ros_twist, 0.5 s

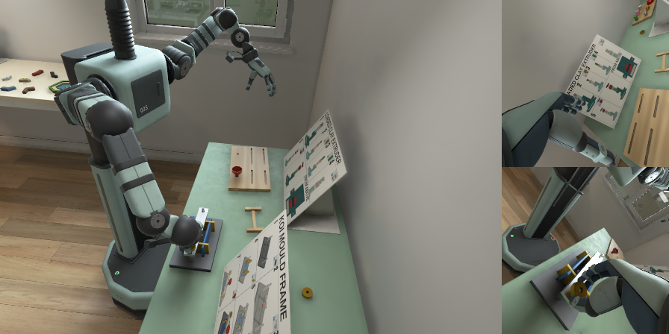R 465 -282 88, 0 1 -100, -44 90 0, 22, tips 13 22 104, 20 57 105, 5 57 105, -9 34 49. L 400 298 330, 0 0 -100, -100 0 0, 81, tips 13 10 103, 18 -89 104, 3 -89 105, -11 -90 102. Base. Camera 826 -723 792, -32 73 -60, 90 43 6

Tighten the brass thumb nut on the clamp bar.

right_twist: {linear: {x: 0.002, y: -0.001, z: 0.002}, angular: {x: 0.00, y: 0.01, z: -2.04}}
right_gripper: {position: 0.007}
right_thumb: {thumb_x: 0.000, thumb_y: 0.000, thumb_z: 0.000}
right_index: {index_x: 0.000, index_y: 0.000, index_z: 0.000}
right_middle: {middle_x: 0.000, middle_y: 0.000, middle_z: 0.000}
right_ring: {ring_x: 0.000, ring_y: 0.002, ring_z: -0.003}
left_twist: {linear: {x: 0.000, y: 0.000, z: 0.000}, angular: {x: 0.00, y: 0.00, z: 0.00}}
left_gripper: {position: 0.081}
left_thumb: {thumb_x: 0.000, thumb_y: 0.000, thumb_z: 0.000}
left_index: {index_x: 0.000, index_y: 0.000, index_z: 0.000}
left_middle: {middle_x: 0.000, middle_y: 0.000, middle_z: 0.000}
left_ring: {ring_x: 0.000, ring_y: 0.000, ring_z: 0.000}
cmd_vel: {linear: {x: 0.000, y: 0.000}, angular: {z: 0.000}}
